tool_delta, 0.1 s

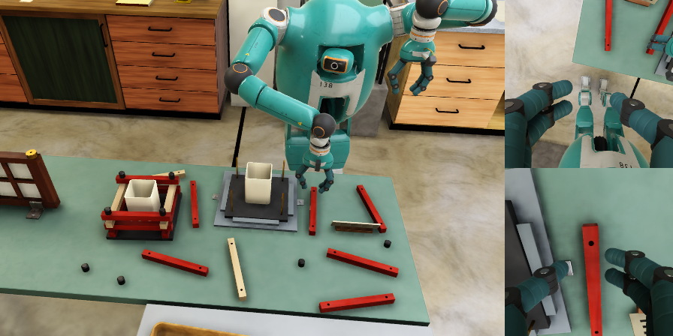R 210 887 950, 0 100 1, 99 0 -15, 36, tips 0 -29 146, 12 24 147, -12 24 147. L 442 565 1011, 0 100 0, -100 0 -10, 37, tips 0 30 146, 12 -24 147, -12 -24 147. Base. Camera 945, 1 65 76, 100 -1 0

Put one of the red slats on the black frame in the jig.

R499500501500500500485t500506498i500494498m500494498 L500500500500500500489t500494499i500504499m500504499
